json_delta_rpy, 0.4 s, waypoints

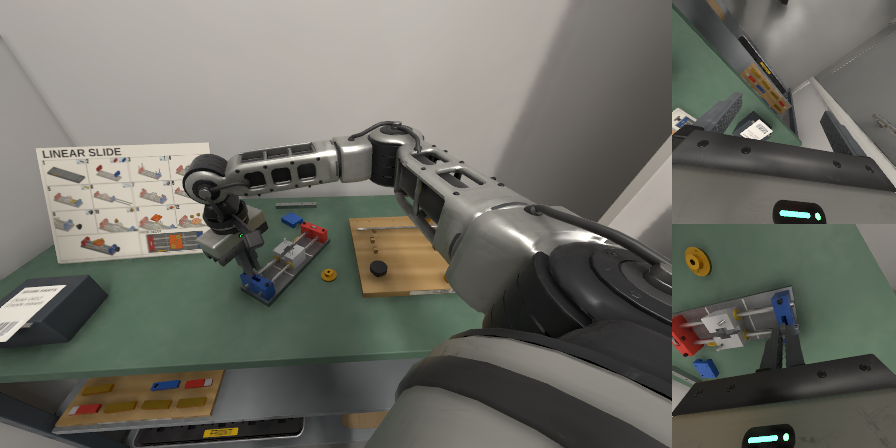R 470 -154 92, 3 -9 -100, -29 95 -10, 6. L 420 262 301, 0 0 -100, 0 100 0, 110. Base. Head -43 36. Camera 104 -60 444, 59 -55 -59, -68 -73 0

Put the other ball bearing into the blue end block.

{"right": {"position": {"x": -1.0, "y": 2.2, "z": -7.8}, "rotation": {"roll": -6.9, "pitch": -2.0, "yaw": 0.1}, "grip": 0.00}, "left": {"position": {"x": 0.6, "y": 0.1, "z": -0.5}}, "base": {"forward": -0.1, "left": 0.0, "turn_left": 0.0}}
